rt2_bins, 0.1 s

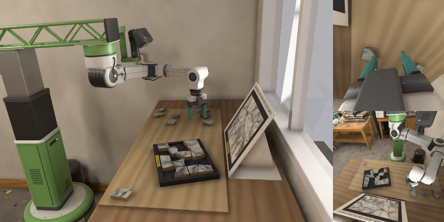R 755 163 78, 0 -1 -100, -88 -48 1, 67. Base. Camera 809 -1148 605, -16 92 -35, 99 14 -7

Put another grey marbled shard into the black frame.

0 134 149 127 128 128 128 72 128 128 128
